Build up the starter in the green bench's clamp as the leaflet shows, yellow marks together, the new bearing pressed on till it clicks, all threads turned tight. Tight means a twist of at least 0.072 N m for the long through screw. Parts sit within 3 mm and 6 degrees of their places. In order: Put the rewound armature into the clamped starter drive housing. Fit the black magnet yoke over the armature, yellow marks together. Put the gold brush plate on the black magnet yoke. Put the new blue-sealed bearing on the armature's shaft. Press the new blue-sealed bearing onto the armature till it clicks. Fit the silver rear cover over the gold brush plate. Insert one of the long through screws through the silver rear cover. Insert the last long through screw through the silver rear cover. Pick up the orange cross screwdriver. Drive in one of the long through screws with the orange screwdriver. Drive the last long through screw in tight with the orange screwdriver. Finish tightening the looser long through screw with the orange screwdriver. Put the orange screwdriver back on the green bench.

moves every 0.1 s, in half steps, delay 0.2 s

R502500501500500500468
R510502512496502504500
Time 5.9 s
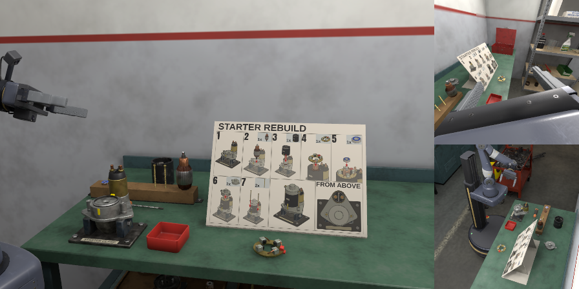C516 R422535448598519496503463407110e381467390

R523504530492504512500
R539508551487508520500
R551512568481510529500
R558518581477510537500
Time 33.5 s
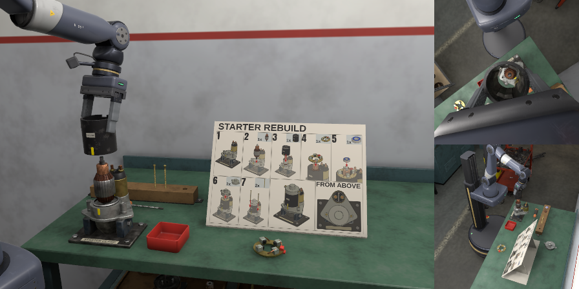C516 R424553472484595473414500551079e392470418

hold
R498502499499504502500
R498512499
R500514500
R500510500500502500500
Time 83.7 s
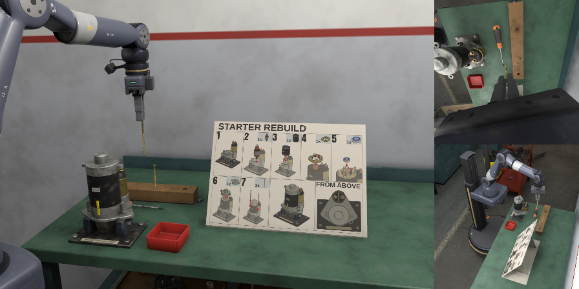C516 R440554514500600503500497600007e402481440

R444458420502512501500
R442464419502512501500
R441470418502510501500
R439480417500510500500
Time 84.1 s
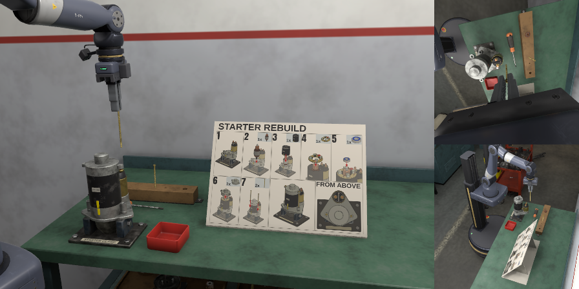C516 R427544497501600504510495599007e392471422

R445492423500508500500
R456504437500506500500
R469516455499504502500
R485522477499502502500
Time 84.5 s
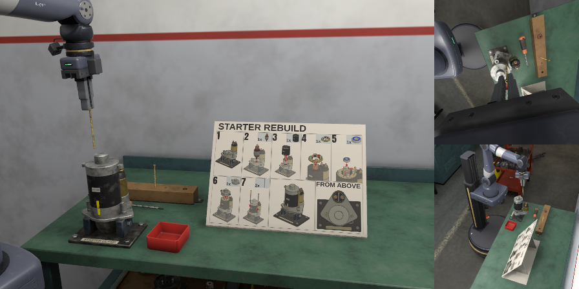C516 R414541479501600506517494598007e380467399

R494522490
R499512497
hold
hold
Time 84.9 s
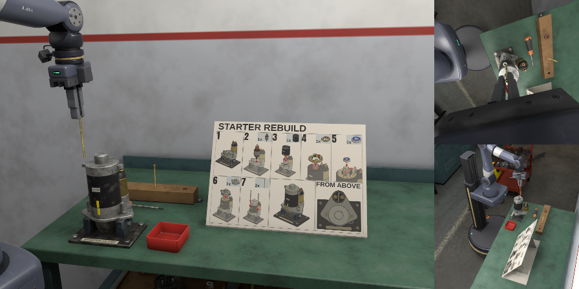C516 R411545476501600505518495598007e379467397

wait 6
R502502501
hold
hold
hold
R498504499498502499500
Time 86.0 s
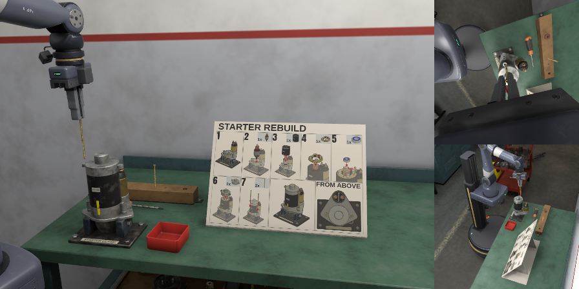C516 R411546476501600505518495598007e379467397

R498512499495502497500
R498516499
R500516500
R501520498
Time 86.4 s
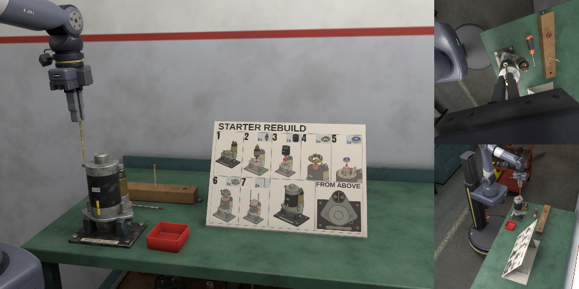C516 R411548476502600503519497598007e380467398

R501526498
R501542498
R500556500
R500562500
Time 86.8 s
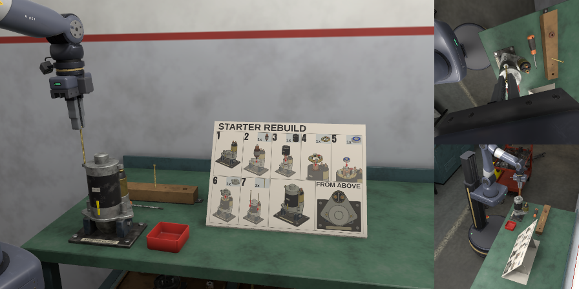C516 R411554476502600503519497598007e380467400

R501562498
R501554498
R501548498
R500536500
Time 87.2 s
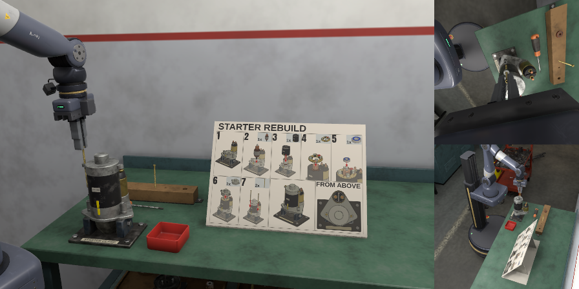C516 R411568476502600503519497598007e383467406

R500522500
R501512498
R501510498
hold
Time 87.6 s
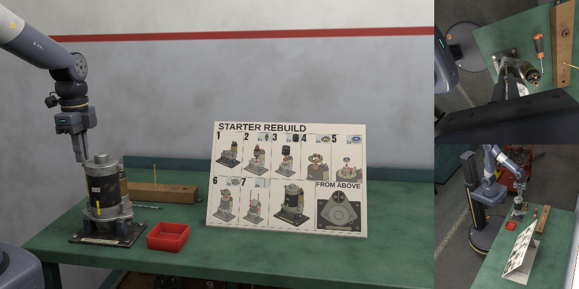C516 R411574476502600503519497598007e384468409

hold
hold
R501504503
R501508503
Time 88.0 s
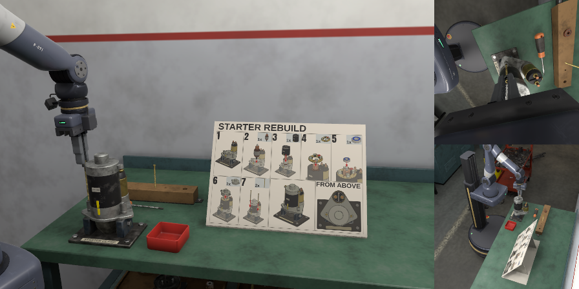C516 R411574475502600502519497598007e384468409

hold
R501508503500500500500
hold
hold
R500506500
R501502498500500500515
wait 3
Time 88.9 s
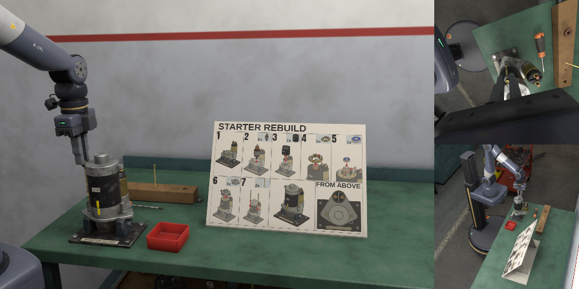C516 R411575475502600502519498598022e384468409

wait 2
R502476501500496500500
R505452507500492500517
R520444531500480500500
R538450557500468500500
